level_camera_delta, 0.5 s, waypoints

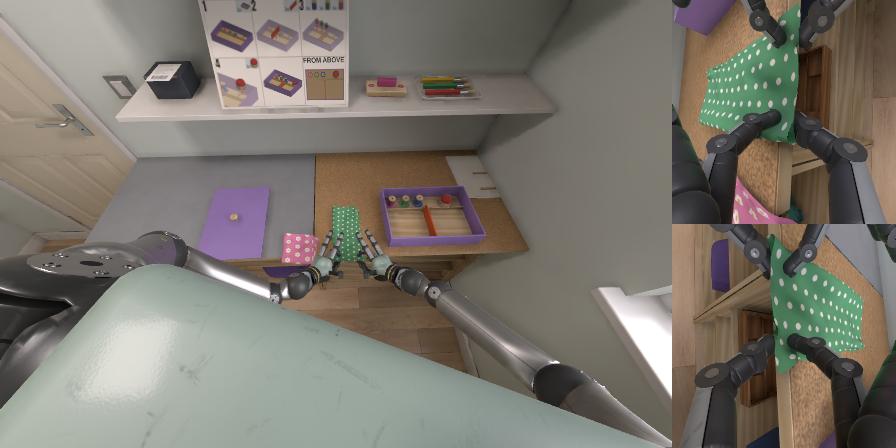R 93 791 349, -60 55 59, -3 -74 67, 7, tips 0 -14 145, 23 103 129, 0 10 147, -23 103 129. L 7 793 350, 54 56 63, 2 74 -67, 3, tips 0 11 145, 23 -100 131, 0 -10 147, -23 -103 129. Base. Head 19 57. Camera 799, 0 84 54, 100 0 0

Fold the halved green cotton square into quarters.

R500490497497500500493t500509500i500500500m500491500r500499500 L501490496497500500497t500491498i500499499m500512496r500501501 B500500500
